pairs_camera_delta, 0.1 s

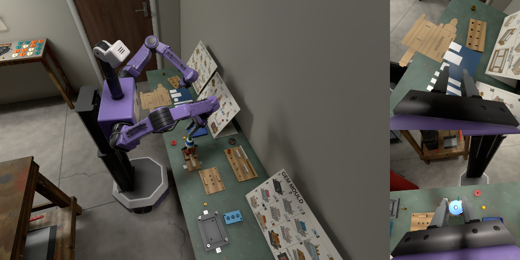R -31 4 1168, -57 68 47, -40 -72 56, 33. L -96 -325 1500, -35 15 93, 83 -41 38, 30. Base. Camera 1171, 4 -63 -78

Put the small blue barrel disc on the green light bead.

R: position x=+0 y=+4 z=+6 grip=-10 | L: position x=+0 y=+0 z=+0 | base forward=+0 left=+0 turn_left=+0.0
